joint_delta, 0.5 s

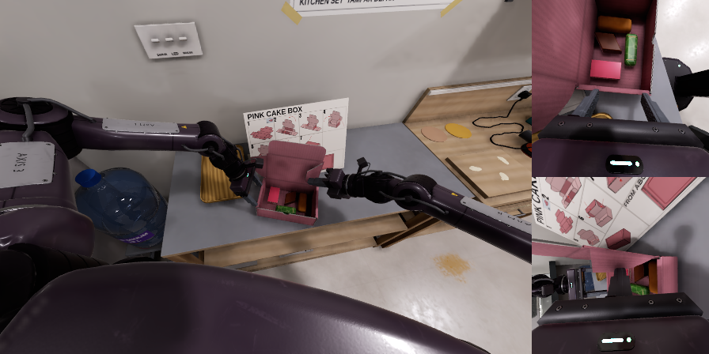R joints 67 60 -93 109 -21 6 137, 503 -65 135, 32 76 -57, 5 -61 -79, 0. L joints 92 51 -116 107 -45 9 57, 448 124 78, 1 -44 -90, -100 -4 0, 77. Torso joints 755. Base. Head 13 54. Camera 124 16 656, 57 13 -81, 22 -98 0

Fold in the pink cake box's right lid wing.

R646433454398238663398500 L495495496497502491499501 B500500500
